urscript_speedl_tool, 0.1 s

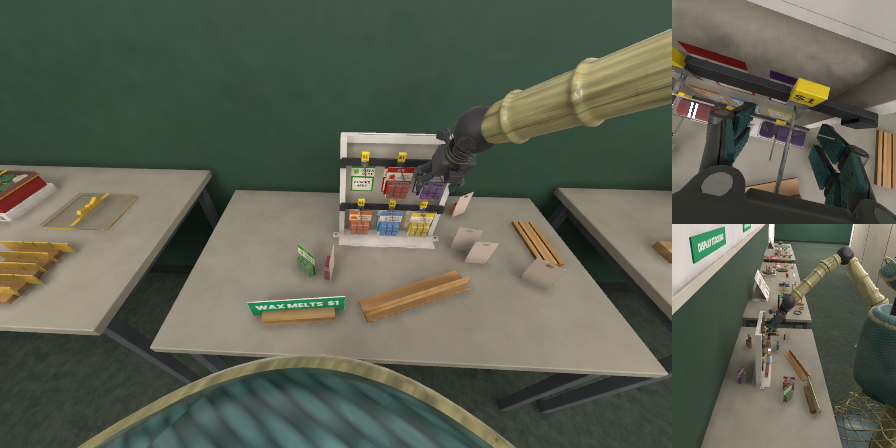R 279 412 582, 2 87 49, 100 0 -5, 80. Base. Head 33 45. Camera 687, 0 71 71, 100 0 0

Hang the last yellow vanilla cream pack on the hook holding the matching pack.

speedl(in_tool([-0.022, 0.001, -0.130, 0.00, 0.00, 0.00]), a=5)
rq_move(73)
set_base([0.000, 0.000, 0.00])
set_head([0.00, 0.00])
